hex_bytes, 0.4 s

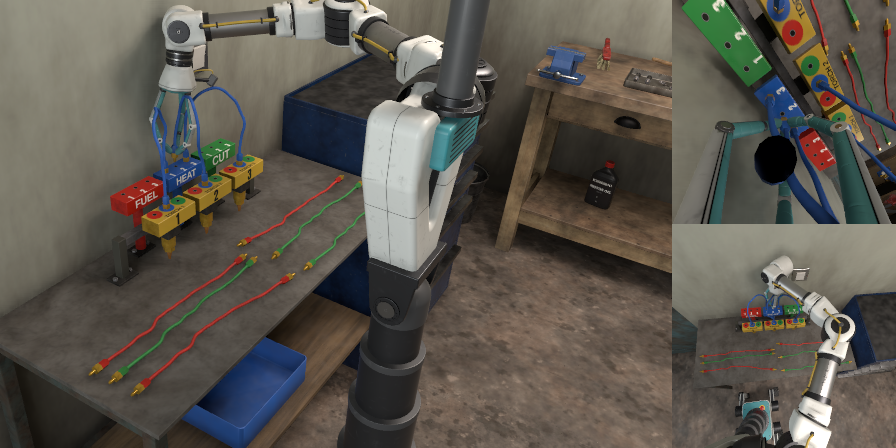R -331 713 1429, -7 99 -14, -8 -15 -99, 7, tips 0 -9 198, 10 5 198, -7 6 198. Base. Camera 929, 4 53 85, 100 -8 0

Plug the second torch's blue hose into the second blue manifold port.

8047E18838638397FFB0980081F7DF81C7F181A7ED809817800800800
